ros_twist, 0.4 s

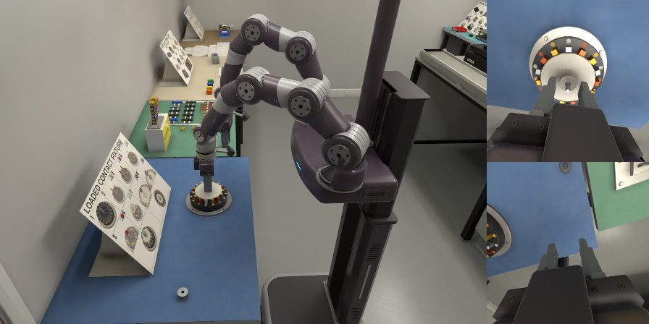R 382 -304 120, 0 1 -100, -16 -99 0, 39. L 451 -68 81, 1 0 -100, 2 -100 0, 41. Base. Camera 374 963 877, -4 -83 -56, -100 5 0

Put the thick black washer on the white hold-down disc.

right_twist: {linear: {x: 0.170, y: -0.055, z: -0.085}, angular: {x: -0.01, y: -0.01, z: -0.24}}
right_gripper: {position: 0.039}
left_twist: {linear: {x: -0.067, y: 0.112, z: 0.120}, angular: {x: 0.00, y: 0.00, z: 0.00}}
left_gripper: {position: 0.041}
cmd_vel: {linear: {x: 0.000, y: 0.000}, angular: {z: 0.000}}
